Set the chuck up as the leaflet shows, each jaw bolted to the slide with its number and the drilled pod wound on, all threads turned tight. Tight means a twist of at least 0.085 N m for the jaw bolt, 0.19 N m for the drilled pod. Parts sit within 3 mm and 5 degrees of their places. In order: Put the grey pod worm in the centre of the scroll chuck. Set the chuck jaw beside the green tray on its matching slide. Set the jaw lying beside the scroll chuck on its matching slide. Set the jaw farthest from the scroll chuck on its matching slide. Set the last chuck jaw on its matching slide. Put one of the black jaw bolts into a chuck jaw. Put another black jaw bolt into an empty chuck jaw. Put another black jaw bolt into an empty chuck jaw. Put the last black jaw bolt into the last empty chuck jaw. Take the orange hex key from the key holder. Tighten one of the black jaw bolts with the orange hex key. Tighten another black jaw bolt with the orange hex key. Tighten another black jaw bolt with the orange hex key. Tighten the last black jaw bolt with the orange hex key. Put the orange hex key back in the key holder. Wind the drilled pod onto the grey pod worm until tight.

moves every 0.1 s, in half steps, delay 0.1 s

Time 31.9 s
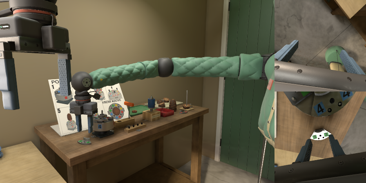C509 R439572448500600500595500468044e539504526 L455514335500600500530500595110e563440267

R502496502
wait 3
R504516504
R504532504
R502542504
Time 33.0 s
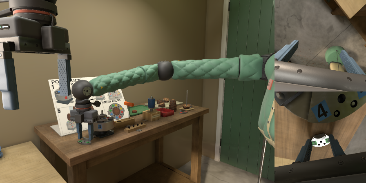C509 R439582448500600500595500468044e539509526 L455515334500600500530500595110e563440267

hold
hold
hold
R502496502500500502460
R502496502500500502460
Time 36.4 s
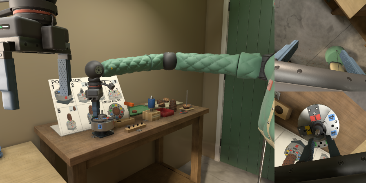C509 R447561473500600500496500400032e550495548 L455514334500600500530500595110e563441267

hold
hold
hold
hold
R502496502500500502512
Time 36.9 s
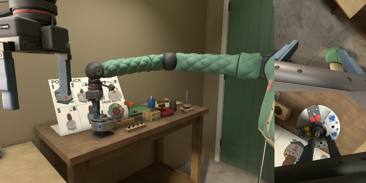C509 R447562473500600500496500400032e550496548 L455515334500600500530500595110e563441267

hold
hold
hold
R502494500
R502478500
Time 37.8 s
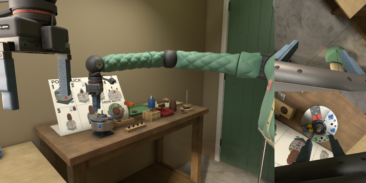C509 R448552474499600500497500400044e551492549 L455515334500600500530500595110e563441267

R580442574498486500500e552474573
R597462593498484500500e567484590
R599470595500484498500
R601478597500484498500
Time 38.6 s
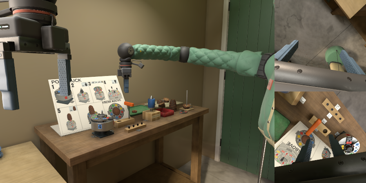C509 R484537507499600500517500402044e582484584 L455515334500600500530500595110e563440267

R603492596500482498500
R603494596500482498500
R601496593500484498500
R601496595500484498500
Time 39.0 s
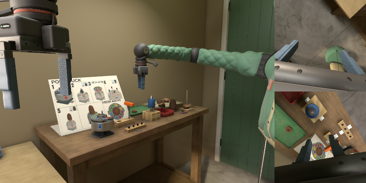C509 R505536527499600500529500404044e605486600 L455514335500600500530500595110e563441267

R601498595500484500500e613518546
R603500596500484500500e616516540
R603502596500484500500e622518535
R603502596500482498500
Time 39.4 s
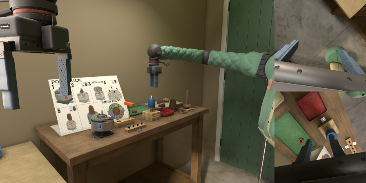C509 R526536546499600500540500408044e631489610 L455514334500600500530500595110e562441267

R603504594500482498500
R601504593500484500500
R599506593500484500500
R601510595502484498500
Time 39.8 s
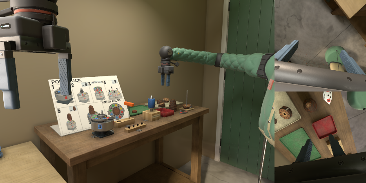C509 R546537565499600499551500414044e659495615 L455514335500600500530500595110e562441267

R601512593502484498500
R601514593500484500500
R599516591500484500500
R601522593500484500500
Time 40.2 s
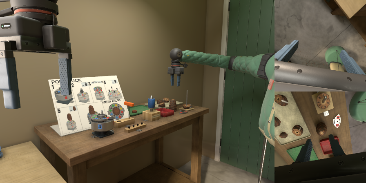C509 R567541585499600500561500420044e686501615 L455514335500600500530500595110e562441268

R597526589500484500500
R597532589502484500500e595524473 Le487498511
R595542587502484498500e588528469
R582560574500486500500
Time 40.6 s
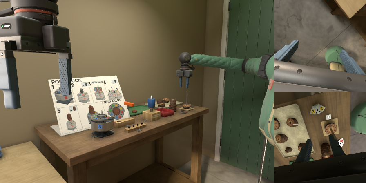C509 R587547604499600500570500428044e711507609 L455514335500600500530500595110e562441268

R565580558500490500500
R540592534
R515588511
R502568500
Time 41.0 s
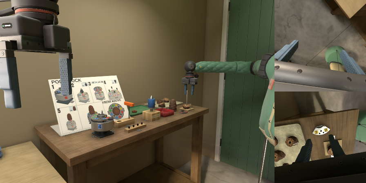C509 R598567614499600499574500432044e724510603 L455514335500600500530500596110e561440268

R500544496
R502518496
hold
R502496498
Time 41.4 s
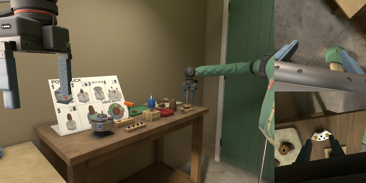C509 R599573614500600500574500432044e725509603 L455514335500600500530500595110e562440268

hold
hold
hold
R502496496
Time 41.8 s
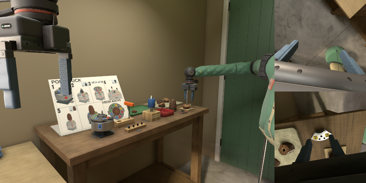C509 R598573614500600500574500432044e724509603 L455514335500600500530500595110e561440268

R500496494
R500496494
hold
hold
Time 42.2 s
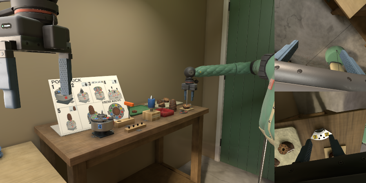C509 R598573614499600500574500432044e724509603 L455514335500600500530500595110e562440268

R502498498
R504512498500498500500
R504528500e488502505
R504536500e488504505
R502536500e486506505
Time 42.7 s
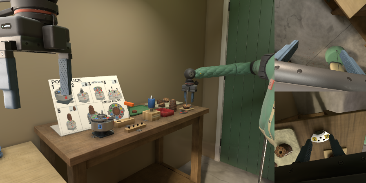C509 R598577614500600500574500433044e724509603 L455514335500600500530500595110e562441268

R502526500e484498507
R502518498e486498505
R502508496
R500498498
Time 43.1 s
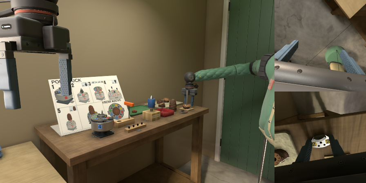C509 R599583614500600499574500433044e724510604 L455514335500600500530500595110e562441268

hold
hold
R502496498502500500460
R502496498502500500460
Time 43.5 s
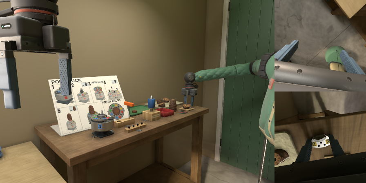C509 R598583614500600500574500433042e724510603 L455514335500600500530500595110e561440268

R502496498500500500460
R502496498500500500490
R502494498500500500490
R502482498500500500490
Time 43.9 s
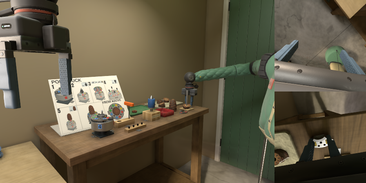C509 R599583614500600500574500433032e724510603 L455514335500600500530500595110e561440268

R502466500
R502436498
R500406498
R500378498e488500505
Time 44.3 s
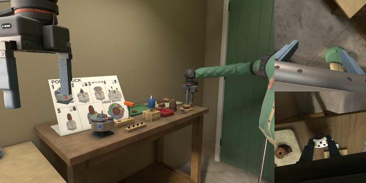C509 R599572614500600500574500433032e725510603 L455514335500600500530500595110e562440268

R496366492500502498500e482504509
R472378469500514498500
R443398445500526500500
R420430422500538500500
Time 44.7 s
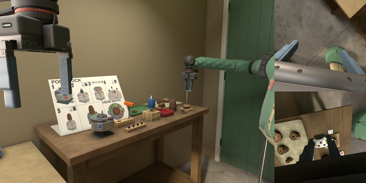C509 R595550610500600500570500428032e722510604 L456514335500600500530500596110e562441268

R405452407500546500500
R403472403500548500500
R402480401500548500500
R400484399500550500500
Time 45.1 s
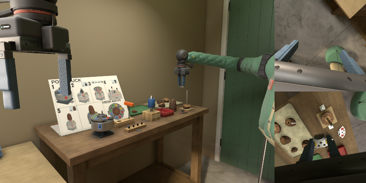C509 R575541592500600500543500410032e702505611 L455514335500600500530500595110e561441268

R400488401500550500500e363468520
R399492403500550502500e358464512
R398494401502552502500
R400498401500552502500
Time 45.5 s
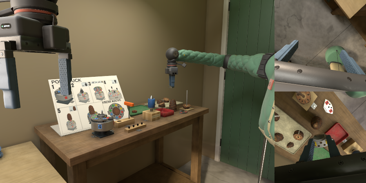C509 R554540572501600500509500400032e675498616 L455514335500600500530500595110e562441268

R400500401500550502500
R401502403500550502500e355474482
R401504403500550500500
R399502403500552500500
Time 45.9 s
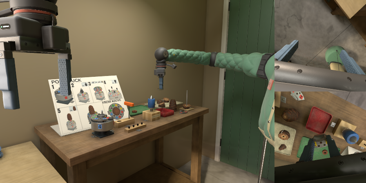C509 R530541550500600501469501405032e640492613 L455514335500600500530500595110e562441268

R398506401500552502500
R399508403500550502500e357488450
R401508403500550502500e363486443
R401508403500550502500e362486433
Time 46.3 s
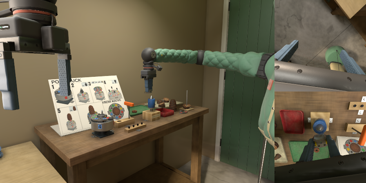C509 R511542532501600500441501419032e619489606 L455515334500600500530500595110e562441267

R403510405500550502500
R401512407498550502500
R401512407500550502500
R403514407500550502500
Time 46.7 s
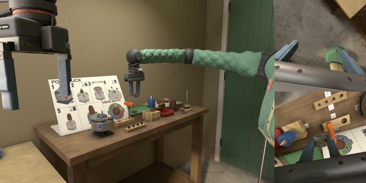C509 R488546510501600500414501449032e587487589 L455515334500600500530500595110e562441267

R401514405500550502500e384504402
R403516409500550502500e392506398
R405516411500548502500e398510393
R413520417500544502500e408520397
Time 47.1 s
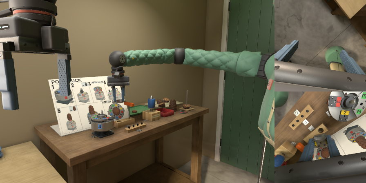C509 R469549492501600500402501478032e571487574 L455515334500600500530500595110e563440267

R426518432500538502500e425520408
R449518455500528502500e446520431
R471512476500516502500e465514452
R488506493498508502500
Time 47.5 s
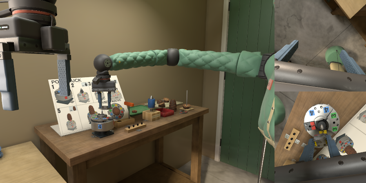C509 R455554478501600501400501502032e556489556 L455515334500600500530500595110e563440267

hold
hold
hold
hold
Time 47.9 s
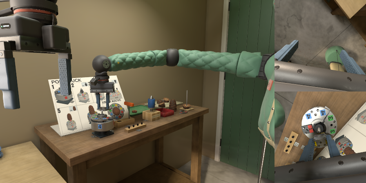C509 R454554478500600500400500504032e555489556 L455514335500600500530500595110e563441267

hold
hold
R504496506
hold
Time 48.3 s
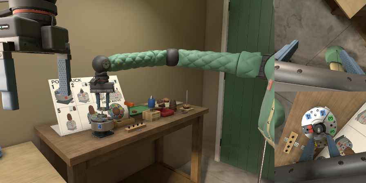C509 R454555478500600500400500504032e555489556 L455515334500600500530500595110e563441267

hold
hold
hold
R502510504
R500522506502500500500
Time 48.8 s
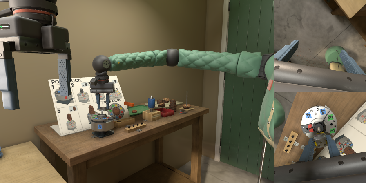C509 R454555479500600500400500504032e556489556 L455515334500600500530500595110e563441267

R500528506
R502522502
R504516502
R504510500
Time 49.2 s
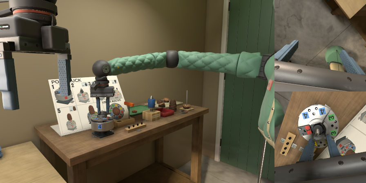C509 R454561479500600501400500504032e555492556 L455515334500600500530500595110e563441267

R502506500
R502506500
hold
hold
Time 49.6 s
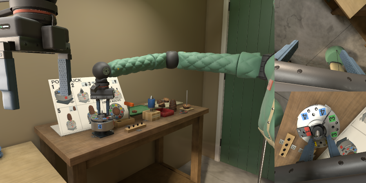C509 R454562479500600501400500504032e555493556 L455514334500600500530500595110e563441267

R504502502500500500512
hold
hold
hold
R502498502
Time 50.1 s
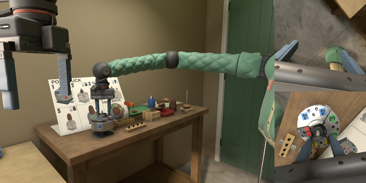C509 R454562479500600501400500504044e555493556 L455514334500600500530500595110e563441267

R502480502
R506460504
R527438517500498500500
R554430535500494500500
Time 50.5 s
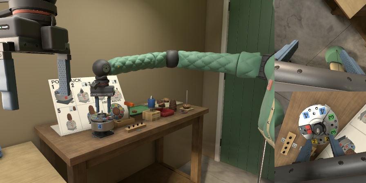C509 R454558479500600501400500504044e555492556 L455515334500600500530500595110e563441267

R581434558498490500500
R598448571498488500500
R609464580500488500500
R611472580500488498500
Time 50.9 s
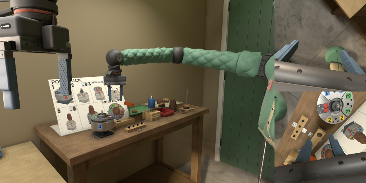C509 R474545493499600500400499495044e572485575 L455514335500600500530500595110e563441267

R613478580500488498500e586494577
R613482580500486498500
R615486580500486498500
R615490582500486498500
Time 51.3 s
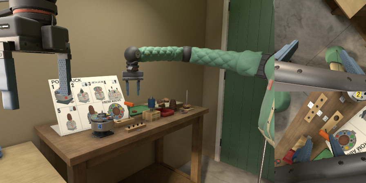C509 R496542509500600500401500486044e593484592 L455515334500600500530500595110e563441267

R615494582500488500500
R615498582500488500500e611514560
R615504582500488498500e613518554
R613506582500486498500e617520548
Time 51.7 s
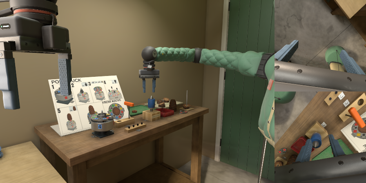C509 R517541524499600500402499479044e611486603 L455514335500600500530500595110e562441267

R611510580500486498500e618526542
R613514582500488498500e626530537
R613520580500488498500e630532531
R611526580500488500500e633532523
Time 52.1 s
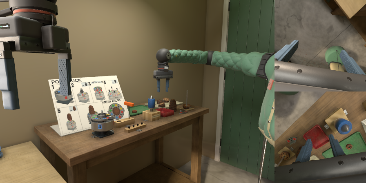C509 R539544540500600500405500470044e639490612 L455514334500600500530500595110e562441267

R608534576500488500500
R604542574500488500500
R598556569500488498500
R590568565500490498500
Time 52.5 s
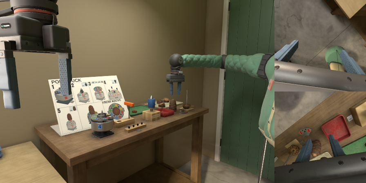C509 R561552555499600500408500462044e669498616 L455514335500600500530500595110e562441267

R573578550500492498500
R548576533
R525562517502498500500
R510542505
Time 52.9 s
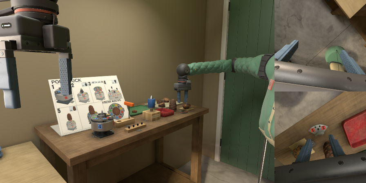C509 R574568565500600500410500457044e689505614 L455514335500600500530500596110e562441268

R504520500
hold
R502496498
hold
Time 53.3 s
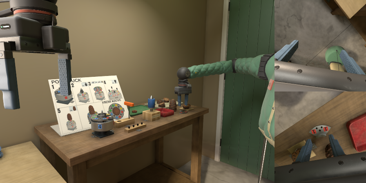C509 R575572565500600501410501457044e690506614 L455514335500600500530500595110e562441268

hold
hold
R500498498
R500498496
hold
